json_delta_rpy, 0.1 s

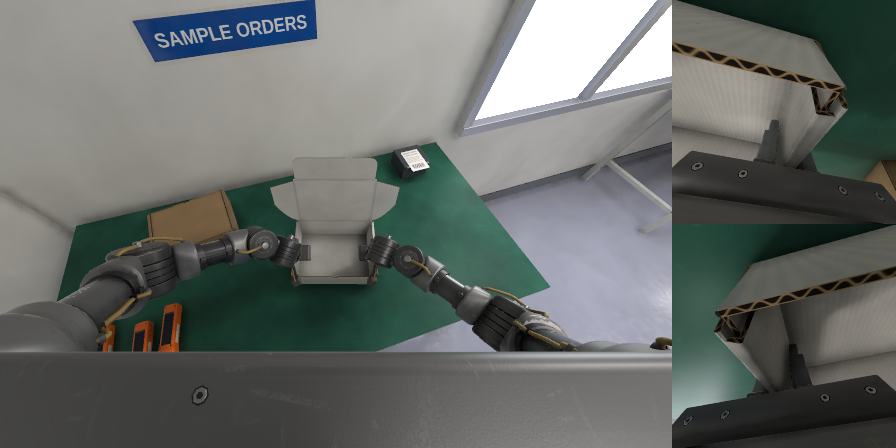R 515 -123 33, 42 0 -91, 0 100 0, 16. L 515 134 32, 42 -1 -91, 0 100 -1, 16. Base. Head 0 57. Camera 120 0 841, 54 0 -84, 0 -100 0

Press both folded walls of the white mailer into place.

{"left": {"position": {"x": 0.0, "y": 0.0, "z": 0.3}}}
